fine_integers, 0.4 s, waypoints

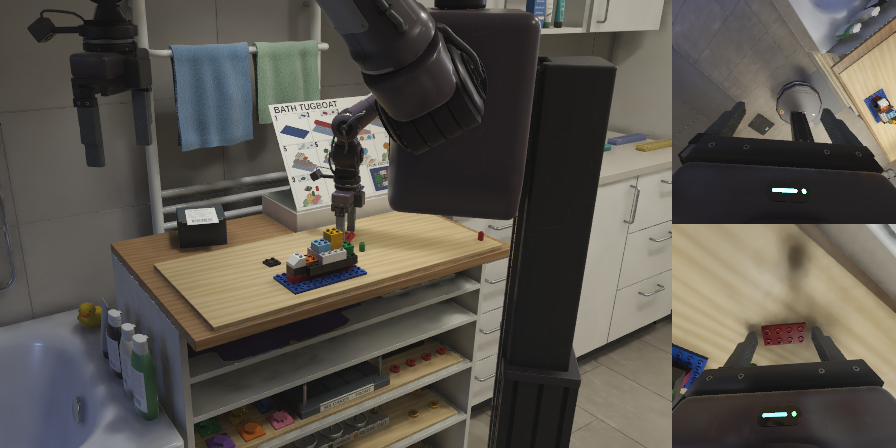R 316 -558 30, 0 0 -100, -12 -99 0, 78. L 471 208 424, 0 0 -100, 0 -100 0, 110. Base. Camera 29 937 618, 19 -92 -35, -98 -21 1
31609,-55798,3045,31358,-1837,4,7844,47069,20773,42398,-31399,-4,33,11000,0,0,0

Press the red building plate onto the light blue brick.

31540,-55771,2607,31354,-1836,35,3844,47027,20781,42413,-31404,-5,22,11000,-2,2,2
